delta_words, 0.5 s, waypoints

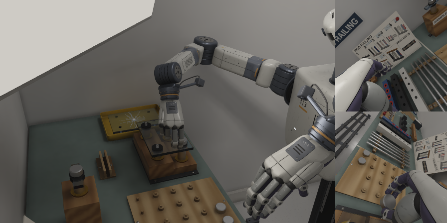R 30 633 898, 0 100 0, 10 0 -99, 26, tips 15 26 124, 24 67 126, 6 67 125, -11 43 56, -22 42 51. L 209 460 470, 0 100 0, 96 0 30, 96, tips 15 12 123, 21 -106 124, 4 -106 125, -13 -107 122, -28 -104 102. Base. Camera 1596, 0 50 87, 100 0 0

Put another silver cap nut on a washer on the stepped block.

R left 36 down 2 away 27 ccw 60 tipleft 1 close 15t501516496i499492498m501493497r500500500l500500500 L right 0 B500500500
